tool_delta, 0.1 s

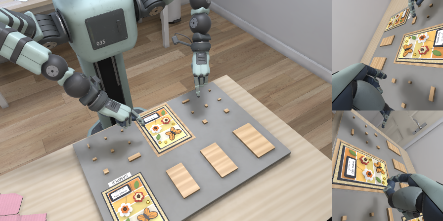R -158 632 534, 7 100 0, 98 -7 -21, 0, tips 27 66 79, 24 93 102, 5 34 54, -8 31 49. L 77 604 683, 0 100 0, -1 0 100, 60, tips 13 10 103, 12 -87 104, 6 -36 62, -8 -34 55. Base. Camera 1516, -4 73 68, 100 5 0

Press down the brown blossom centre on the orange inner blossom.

R489483485503499517500t500500500i500499499m500500500r500500500 L500500500500500500499t500500500i500499499m500500500r500500500 B500500500
